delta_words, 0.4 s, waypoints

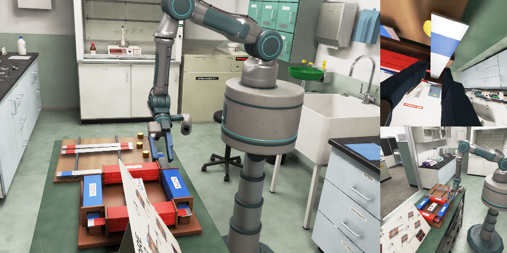R -46 541 1110, 22 62 -75, 96 -1 27, 37. Base. Camera 1492, 2 35 94, 100 -6 0

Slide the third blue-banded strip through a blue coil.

R left 31 up 7 away 57 tipaway 1 B500499500
